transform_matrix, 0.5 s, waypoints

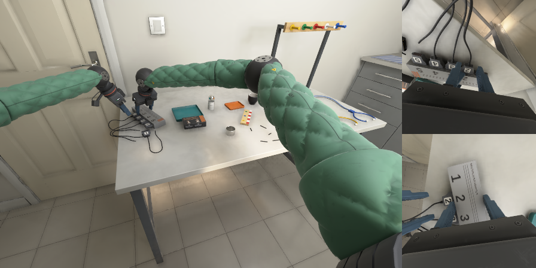R 1042 -105 36, 38 14 -92, 33 -95 -1, 65. L 1027 -15 53, 13 -34 -93, 94 34 0, 36. Camera 147 -37 494, 74 -33 -59, -41 -91 0
right matrix: 0.866 0.327 0.379 1.042 0.297 -0.945 0.137 -0.105 0.403 -0.006 -0.915 0.036; gripper: 0.065
left matrix: -0.312 0.942 0.126 1.027 0.878 0.336 -0.340 -0.015 -0.362 0.004 -0.932 0.053; gripper: 0.036

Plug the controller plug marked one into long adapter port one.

right matrix: 0.868 0.316 0.382 1.056 0.289 -0.949 0.129 -0.101 0.403 -0.002 -0.915 0.046; gripper: 0.080
left matrix: -0.560 0.800 0.213 0.974 0.748 0.599 -0.284 -0.019 -0.355 0.000 -0.935 0.065
